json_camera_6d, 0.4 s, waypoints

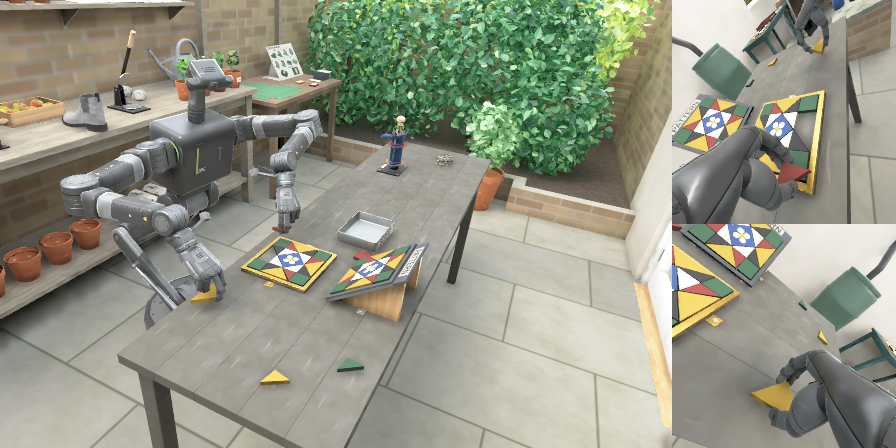R -344 185 1217, -8 87 48, 86 30 -41, 36, tips 15 22 124, 24 69 125, 6 77 125, -10 43 56, -22 42 51. L -181 12 1518, -8 87 49, -24 -49 84, 22, tips 15 -26 124, 24 -62 126, 6 -63 125, -10 -43 56, -22 -41 51. Base. Camera 823, 7 -87 -48
{"right": {"position": [-0.344, 0.185, 1.217], "rotation": [0.502, -0.384, 0.775, 0.861, 0.300, -0.410], "gripper": 0.036, "thumb": [0.015, 0.022, 0.124], "index": [0.024, 0.069, 0.125], "middle": [0.006, 0.077, 0.125], "ring": [-0.010, 0.043, 0.056], "little": [-0.022, 0.042, 0.051]}, "left": {"position": [-0.181, 0.012, 1.518], "rotation": [-0.967, 0.054, -0.247, -0.241, -0.492, 0.837], "gripper": 0.022, "thumb": [0.015, -0.026, 0.124], "index": [0.024, -0.062, 0.126], "middle": [0.006, -0.063, 0.125], "ring": [-0.010, -0.043, 0.056], "little": [-0.022, -0.041, 0.051]}, "base": [0.000, 0.000, 0.000]}

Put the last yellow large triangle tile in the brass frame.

{"right": {"position": [-0.344, 0.185, 1.218], "rotation": [0.502, -0.384, 0.775, 0.862, 0.301, -0.409], "gripper": 0.021, "thumb": [0.016, 0.037, 0.121], "index": [0.023, 0.062, 0.124], "middle": [0.006, 0.070, 0.123], "ring": [-0.010, 0.043, 0.056], "little": [-0.021, 0.042, 0.051]}, "left": {"position": [-0.213, 0.070, 1.430], "rotation": [-0.937, 0.104, -0.333, -0.348, -0.312, 0.884], "gripper": 0.007, "thumb": [0.017, -0.041, 0.120], "index": [0.022, -0.054, 0.123], "middle": [0.006, -0.057, 0.122], "ring": [-0.010, -0.043, 0.055], "little": [-0.021, -0.041, 0.051]}, "base": [0.000, 0.000, 0.000]}
